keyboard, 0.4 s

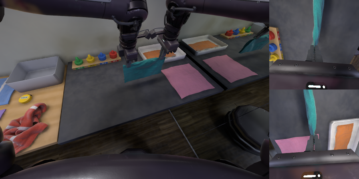R 150 323 480, -5 98 18, -33 -19 92, 2. L -33 323 413, -6 98 18, 33 19 -92, 2. Base. Head 0 52. Camera 493, 0 79 61, 100 0 0

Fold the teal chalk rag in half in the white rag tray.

R> a7 r4 w51 i7 q3 j2 x2 L> a3 r4 w41 i7 q3 j2 x2
